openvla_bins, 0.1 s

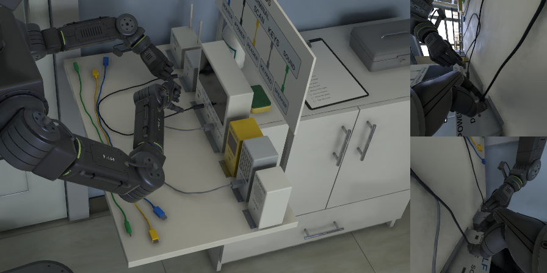R -77 -92 1960, 60 37 71, -33 -70 64, 17, tips 12 19 104, 13 60 105, 5 36 62, -8 34 55, -18 33 50. L -109 -183 2077, 59 36 72, -34 -70 63, 2, tips 13 -29 104, 13 -50 106, 5 -37 56, -8 -35 50, -18 -34 44. Base. Camera 2263, 9 -69 -72

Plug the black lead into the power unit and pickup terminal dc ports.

128 128 128 128 128 128 54 128 128 128 128 128 128 128 128 128 128 128 128 128 128 128 131 127 129 128 128 128 0 128 128 128 128 128 128 128 128 128 128 128 128 128 128 128 128 128 128
